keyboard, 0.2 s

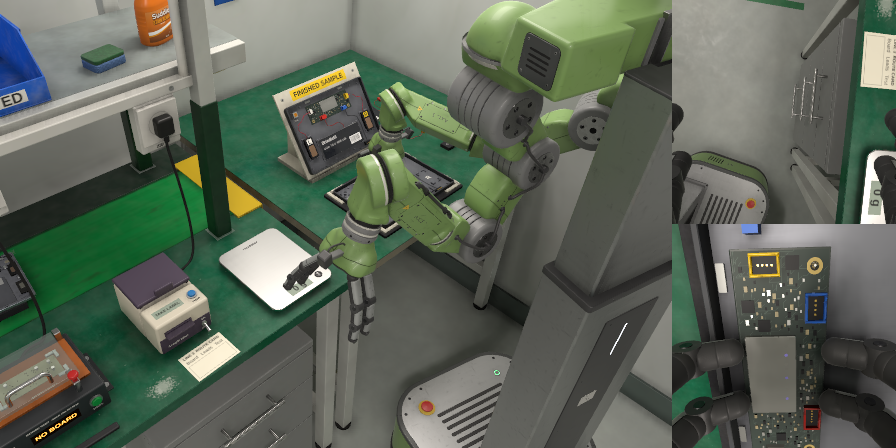R 149 973 1314, -8 99 10, 69 12 -71, 44, tips 18 -31 132, 18 30 131, -18 30 131, -18 -30 131. L 7 779 687, -32 93 -21, -75 -11 66, 126, tips 18 74 147, 18 -74 147, -18 -74 147, -18 74 147. Base. Camera 1746, 2 65 76, 100 -3 0

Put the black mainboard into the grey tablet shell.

R> thumb 0 -4 2 index 0 7 2 middle 0 7 2 ring 0 -8 3
